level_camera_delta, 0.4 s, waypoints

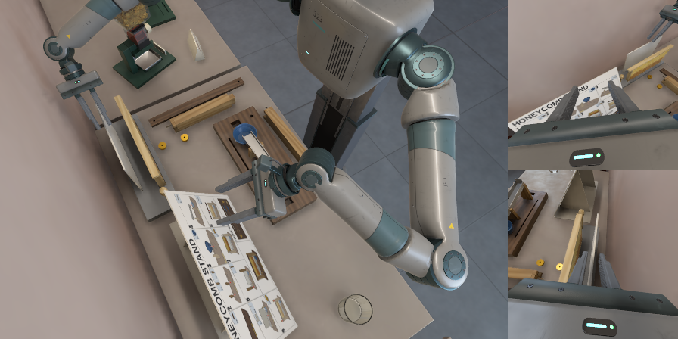R -509 932 607, 35 71 -61, -87 1 -50, 27. L -68 739 250, -76 64 -7, -9 0 100, 73. Base. Camera 1178, 1 91 42, 100 -1 0

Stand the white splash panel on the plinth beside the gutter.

R516543472 L500500500 B500500500
